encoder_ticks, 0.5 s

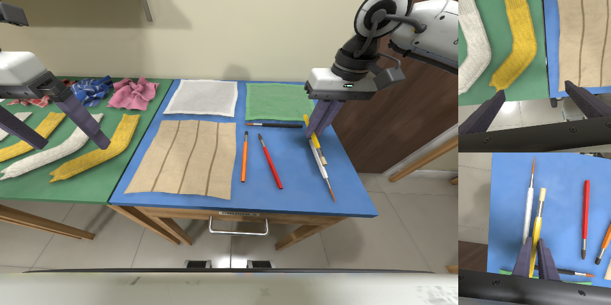R joints 99 48 -87 99 -82 99 -126, 466 -238 864, -1 0 -100, 5 100 0, 13. L joints -19 120 33 114 120 -88 37, 370 340 929, 0 0 -100, 0 -100 0, 128. Torso joints 214. Base. Head 0 52. Camera 145 0 1177, 62 0 -78, 0 -100 0
3173,2594,1062,3175,1112,3177,620,13,1832,3410,2421,3344,3411,1046,2466,128,214,0,0,2048,2049,2635

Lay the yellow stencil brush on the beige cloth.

3187,2411,1062,3137,1136,3163,766,11,1831,3409,2420,3345,3410,1047,2466,128,215,0,0,2048,2050,2635
